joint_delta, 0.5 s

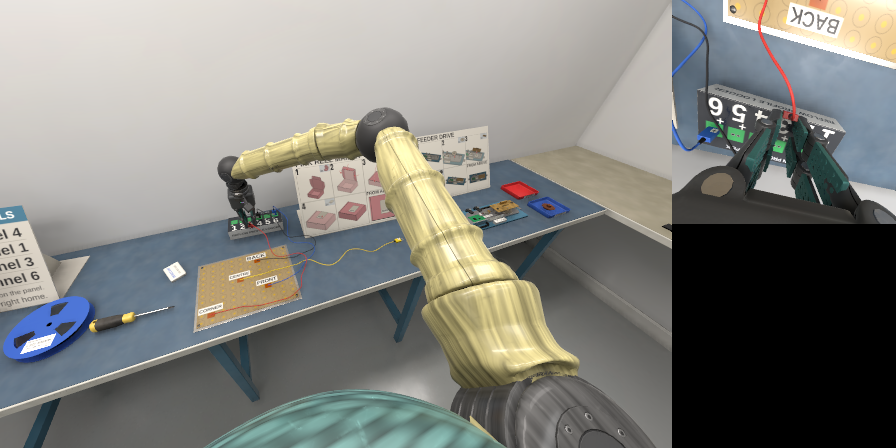R joints 104 19 58 75 103 64 -119, 917 -43 80, 15 -2 -99, 14 99 0, 17. Torso joints 673. Base. Head -25 41. Camera 126 -37 680, 68 -32 -66, -43 -90 0

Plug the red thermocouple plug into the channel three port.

R522506480541440456556490 B500500500
